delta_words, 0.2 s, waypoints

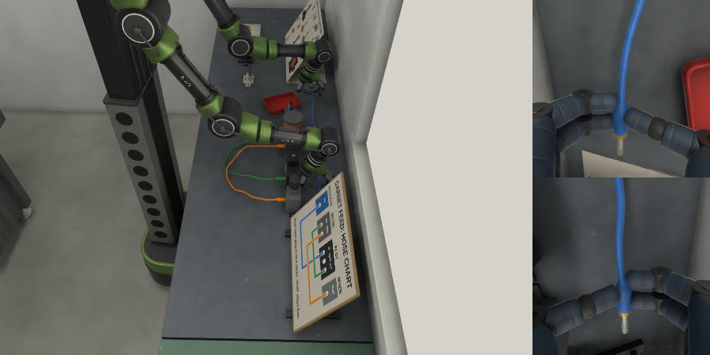R 206 1192 986, 28 96 -4, 96 -28 -2, 5, tips 0 -9 123, 12 12 129, -12 13 130. L 221 1193 1535, 23 97 4, -97 23 3, 5, tips 0 11 124, 12 -11 130, -12 -12 131. Base. Camera 1236, 1 75 66, 100 -1 0

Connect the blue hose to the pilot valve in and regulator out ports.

R left 4 up 40 away 2 tipright 7 close 5t500514491i500484490m500484490 L left 2 up 40 near 2 tipaway 1 tipright 9 close 5t500485490i500516491m500518489 B500500500
